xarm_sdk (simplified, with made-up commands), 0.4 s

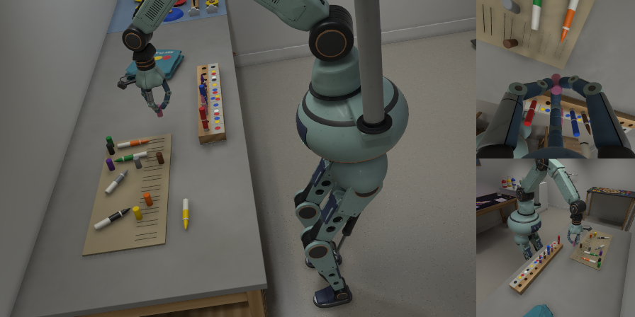R 531 -113 923, 1 1 -100, -15 -99 -2, 13, tips 0 -13 146, 13 7 146, -13 7 146. Base. Camera 226 1161 1720, 4 -77 -64, -99 5 -13
arm.set_servo_cartesian([530.9, -113.3, 923.0, -179.1, -0.4, -8.4])
arm.set_gripper_position(75)
arm.move_thumb(0.0, -13.0, 145.6)
arm.move_index(13.3, 7.0, 145.9)
arm.move_middle(-12.8, 7.3, 146.1)
base.move(0.0, 0.0, 0.0)

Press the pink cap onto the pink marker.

arm.set_servo_cartesian([427.1, -167.9, 957.4, -179.8, 0.4, -7.9])
arm.set_gripper_position(112)
arm.move_thumb(0.0, 11.1, 130.6)
arm.move_index(-17.8, -10.0, 121.8)
arm.move_middle(18.1, -10.9, 121.1)
base.move(0.0, 0.3, 0.0)
